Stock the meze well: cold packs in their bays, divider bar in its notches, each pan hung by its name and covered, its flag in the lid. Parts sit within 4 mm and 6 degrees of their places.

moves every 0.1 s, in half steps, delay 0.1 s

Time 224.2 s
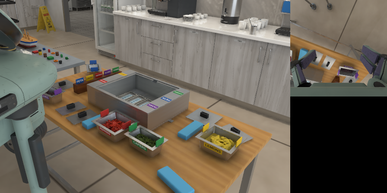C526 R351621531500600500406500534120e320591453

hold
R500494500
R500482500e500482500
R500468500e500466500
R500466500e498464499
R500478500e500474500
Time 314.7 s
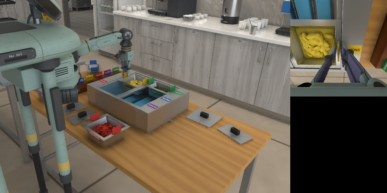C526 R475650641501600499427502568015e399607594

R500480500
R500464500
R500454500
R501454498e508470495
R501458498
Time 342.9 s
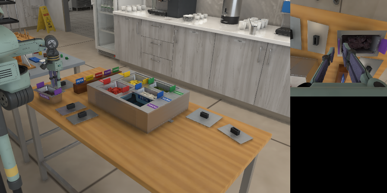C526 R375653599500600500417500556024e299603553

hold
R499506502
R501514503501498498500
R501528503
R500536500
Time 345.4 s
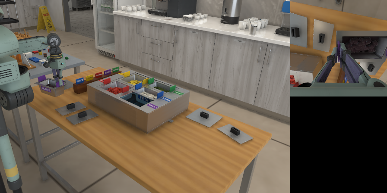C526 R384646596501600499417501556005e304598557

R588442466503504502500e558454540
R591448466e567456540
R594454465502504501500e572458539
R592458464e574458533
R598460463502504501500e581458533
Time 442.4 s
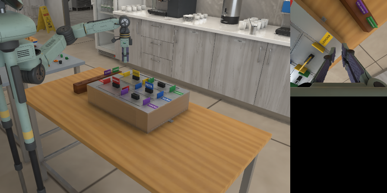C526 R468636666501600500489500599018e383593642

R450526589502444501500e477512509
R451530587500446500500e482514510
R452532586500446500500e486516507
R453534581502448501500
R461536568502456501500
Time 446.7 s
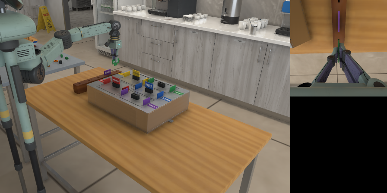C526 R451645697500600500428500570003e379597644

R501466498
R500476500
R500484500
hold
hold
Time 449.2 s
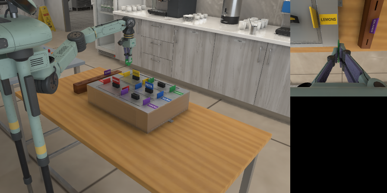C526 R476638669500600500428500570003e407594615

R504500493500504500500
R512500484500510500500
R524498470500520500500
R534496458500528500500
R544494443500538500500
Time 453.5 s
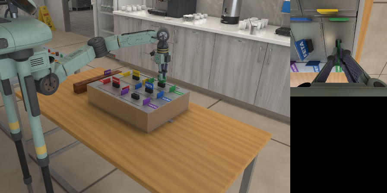C526 R527642601501600498568500573003e438598600

R500508500
hold
hold
R500504500500500500510
R500504500500500500508
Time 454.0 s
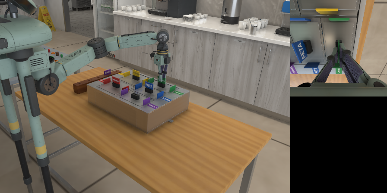C526 R527643601501600499568500573003e438599600

hold
hold
hold
hold
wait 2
R500490500e502490497
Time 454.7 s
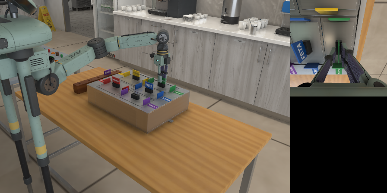C526 R527643601501600499568500573014e438599600

R500478500e502482494
R500462500
R499452502500500500504
R492450509500496500500
R479458518500490500500
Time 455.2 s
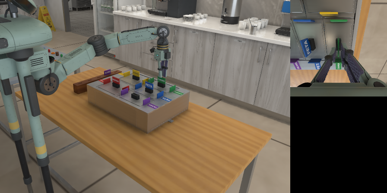C526 R527634601502600499568500573015e438595598

R457468537500480500500
R439476554500470500500e442480532
R427484565500464500500e431482537
R422490569499462502500e430490536
R422496569499464502500e432494532
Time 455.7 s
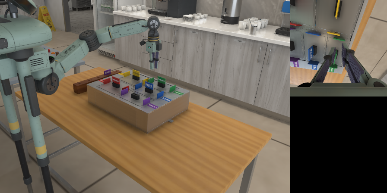C526 R511627616502600499545500589018e423590606

R421502571499462502500e429496528
R420504570499462502500e432498525
R419504571501462503500e431502522
R421506571501462503500e436502518
R422510569499462502500e438502515
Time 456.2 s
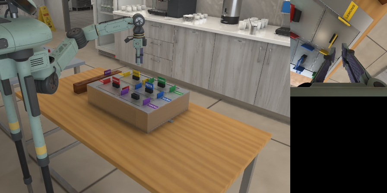C526 R490628636501600500510500599018e404589613

R422512569499462502500e440504512
R422514569500462500500e446502510
R421516571500462500500
R421516571499462502500
R422518569501462503500e457506504
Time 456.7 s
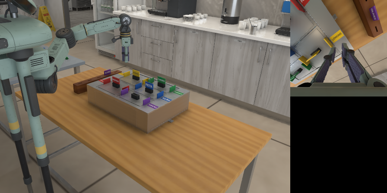C526 R469632655501600499475501597018e389591616

R422522569502464501500e457506504
R423524567500464500500e460510503
R425528566500464500500e466514504
R426534564502464501500e471516505
R428538563501466503500e476520504
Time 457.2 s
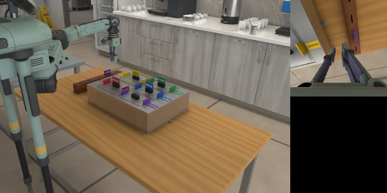C526 R450638672501600500446501584018e381593617

R438542555500470500500e482520505
R451546542500476500500
R467544529502484501500
R483540515502492501500
R491532506
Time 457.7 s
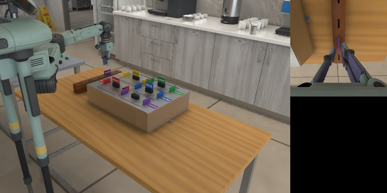C526 R437651684500600500429500570018e375600619

R499520502
R500508500500500500500
hold
R500500500
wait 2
R504506498
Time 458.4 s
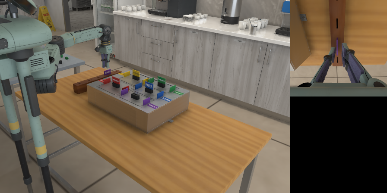C526 R437653684500600500429500570018e375602619

R507514497
R507526497
R506536499
R503538499501498498500
R501534498e492508502
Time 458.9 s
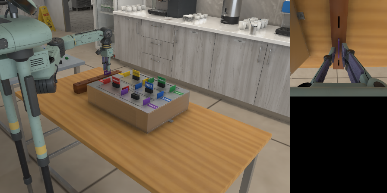C526 R438661683500600500428500570018e374606620

R498522499e494504501
R500512500
R500506500
hold
R500500500500500500482
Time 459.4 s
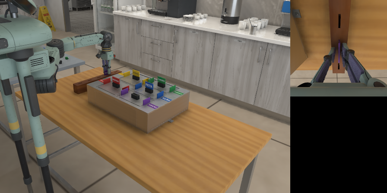C526 R438664683501600500428500569018e373607620

R500500500
hold
hold
hold
hold
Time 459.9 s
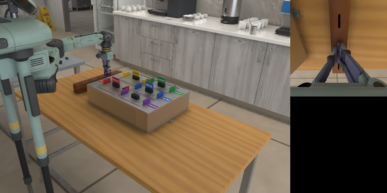C526 R438664683501600500428500569004e373607620

hold
hold
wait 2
R500490500
R501478498
R502458497500502500500
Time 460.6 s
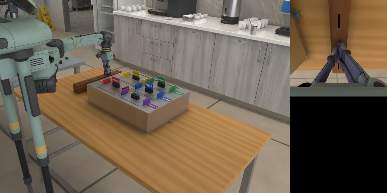C526 R438664683500600500428500569003e373606620

R505440492500504500500
R514428471500510500500e500460493
R523428446499520502500e491454487
R530438427499526502500
R540448416500530500500
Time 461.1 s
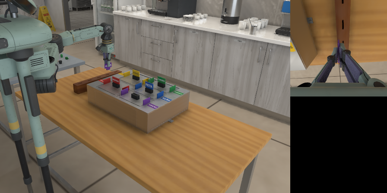C526 R441646675500600501436500577003e372596617

R541458410498534499500
R541466407497534501500e495478492
R543470404497536501500e504474493
R545474403497536501500e508482495
R547478402497536501500e511488498
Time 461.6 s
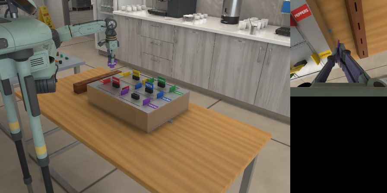C526 R452636650500600501463499593003e370590615

R547480402498536499500e516488498
R545480400498536499500e522490500
R544484402497534501500e526490500
R547486402497536501500e533490500
R545488403500536500500e538492500
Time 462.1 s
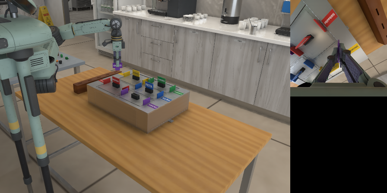C526 R464631623500600500495500600003e377587615

R544490402500536500500e540494500
R544492402498536499500e550494499
R547492402498536499500e554494497
R544494405497534501500e560494496
R545498400497536501500e565496494
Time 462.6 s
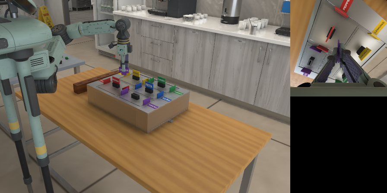C526 R474628600500600500525500597003e387585614

R545498400500536500500e568496491
R543502404500536500500e568496487
R542504408498534499500e567498484
R539508418498530499500
R532512432498524499500
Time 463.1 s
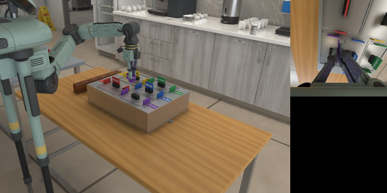C526 R487629571500600500558500582003e409584610

R522518450498518499500
R514522466500512500500
R508520484500506500500
R503516495
hold
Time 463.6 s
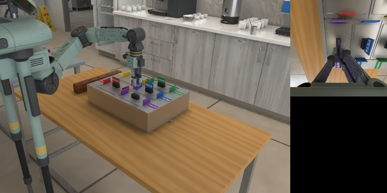C526 R491633561499600500568501574003e416587608

hold
R498500499
hold
hold
hold
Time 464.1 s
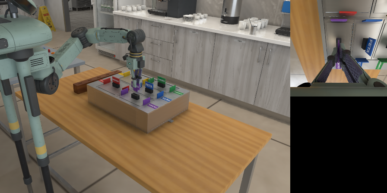C526 R491634561500600500568501574003e416587609

R499510502499500497500e493500503
R499518502499502497500e491504506
R499524502498502499500e493510507
R500526500498500499500
R500522500
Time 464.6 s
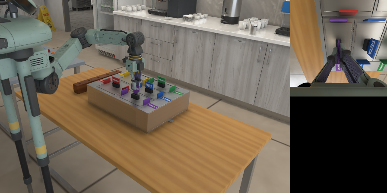C526 R491639561501600499568500573003e414589610

R500518500
R500518500
R500514500
R500508500
hold
